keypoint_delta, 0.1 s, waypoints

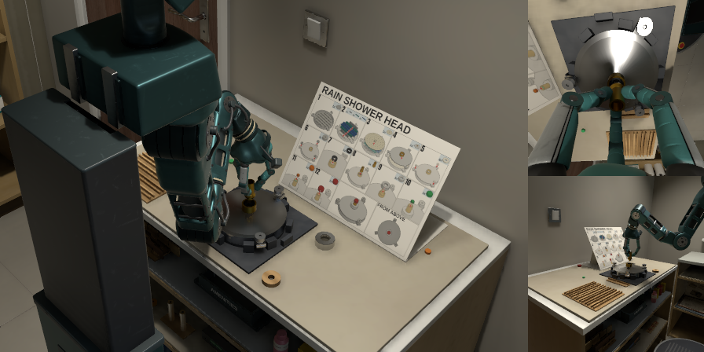R 0 1031 1298, 1 100 0, -98 1 -18, 16, tips 0 -15 152, 15 9 152, -14 8 152. Base. Camera 1171, 2 61 79, 100 -3 0

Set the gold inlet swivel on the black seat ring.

R498510503486500499514500505t500513494i485491492m516490491 B500500500
